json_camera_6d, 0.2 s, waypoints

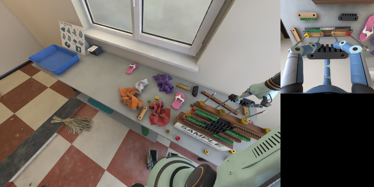R 603 46 569, 1 54 84, -50 -72 47, 47, tips 0 -30 146, 26 12 145, -31 18 147. Base. Camera 774, 0 -55 -84
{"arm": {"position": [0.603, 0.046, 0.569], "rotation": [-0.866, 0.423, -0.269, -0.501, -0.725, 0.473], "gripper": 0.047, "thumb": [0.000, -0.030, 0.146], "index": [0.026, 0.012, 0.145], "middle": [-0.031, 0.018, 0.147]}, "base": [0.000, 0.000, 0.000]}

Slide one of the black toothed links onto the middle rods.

{"arm": {"position": [0.603, 0.047, 0.572], "rotation": [-0.866, 0.423, -0.267, -0.501, -0.725, 0.473], "gripper": 0.032, "thumb": [0.000, -0.026, 0.145], "index": [0.020, 0.012, 0.144], "middle": [-0.020, 0.011, 0.143]}, "base": [0.000, 0.000, 0.000]}
